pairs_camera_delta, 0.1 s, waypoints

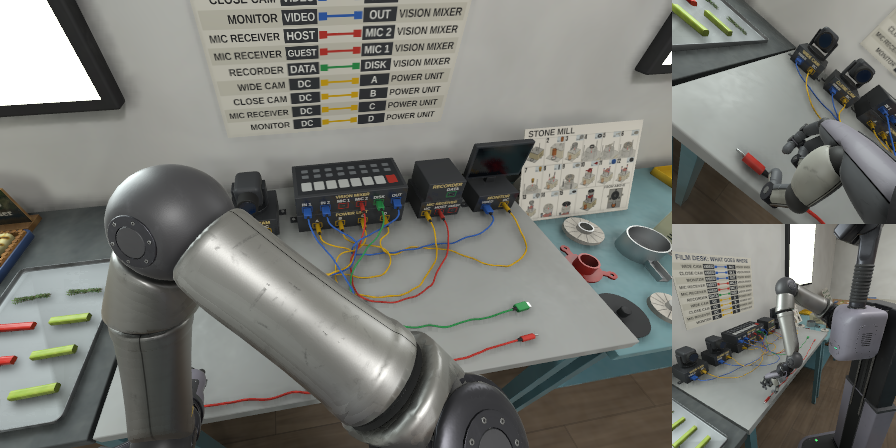R -265 316 536, -21 72 67, -14 -70 70, 13, tips 14 22 90, 15 57 91, 5 37 62, -8 34 56. Base. Head -49 45. Camera 641, 0 -71 -71

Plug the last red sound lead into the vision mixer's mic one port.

position x=-10 y=+14 z=+14 thumb thumb_x=+0 thumb_y=+0 thumb_z=-1 index index_x=-1 index_y=+0 index_z=-1 middle middle_x=+0 middle_y=+0 middle_z=-1 ring ring_x=+0 ring_y=+0 ring_z=+0 | base forward=+0 left=+0 turn_left=+0.0
